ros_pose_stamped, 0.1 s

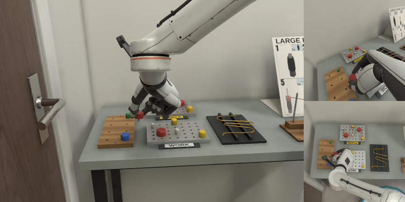R 644 -105 898, 61 -7 -79, -26 -96 -11, 14, tips 21 40 177, 22 87 178, 10 63 96, -14 59 85, -30 58 77. Camera 222 514 1196, 49 -80 -33, -86 -51 -3
pose: {position: {x: 0.6438, y: -0.1048, z: 0.8982}, orientation: {x: -0.935, y: 0.145, z: -0.323, w: 0.011}}
gripper: {position: 0.0136}
thumb: {thumb_x: 0.0213, thumb_y: 0.0399, thumb_z: 0.1767}
index: {index_x: 0.0218, index_y: 0.0869, index_z: 0.1785}
middle: {middle_x: 0.0095, middle_y: 0.0627, middle_z: 0.0956}
ring: {ring_x: -0.0139, ring_y: 0.0591, ring_z: 0.0846}
little: {little_x: -0.0302, little_y: 0.0575, little_z: 0.0766}

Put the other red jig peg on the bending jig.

pose: {position: {x: 0.6029, y: -0.1342, z: 0.8986}, orientation: {x: -0.928, y: 0.185, z: -0.324, w: 0.024}}
gripper: {position: 0.0000}
thumb: {thumb_x: 0.0223, thumb_y: 0.0469, thumb_z: 0.1757}
index: {index_x: 0.0228, index_y: 0.0799, index_z: 0.1765}
middle: {middle_x: 0.0095, middle_y: 0.0627, middle_z: 0.0936}
ring: {ring_x: -0.0142, ring_y: 0.0595, ring_z: 0.0844}
little: {little_x: -0.0302, little_y: 0.0575, little_z: 0.0756}
